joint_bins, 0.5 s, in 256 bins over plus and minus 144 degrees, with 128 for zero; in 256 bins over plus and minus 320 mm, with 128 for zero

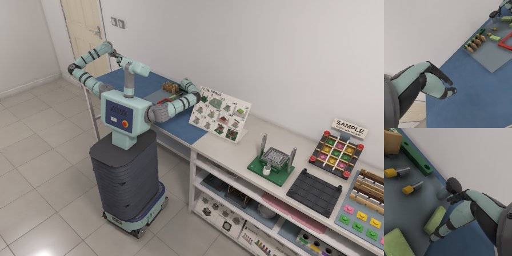R joints 96 41 -79 70 80 -76 88, 709 -123 56, 0 0 -100, 99 -14 0, 81, tips 12 -9 104, 20 86 105, 5 88 105. L joints 103 115 -60 112 132 -90 48, 454 400 313, 0 0 -100, -100 9 0, 1, tips 13 -29 104, 13 -49 105, 6 -37 62. Torso joints 156. Base. Camera -1031 -1078 1240, 70 38 -61, 50 -87 3

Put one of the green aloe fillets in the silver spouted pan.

126 127 126 127 126 131 129 255 128 128 128 128 128 128 128 128 128 128 128 128 128 128 128 128 3 128 128 128 128 128 128 128 128 128 128 128 128 128
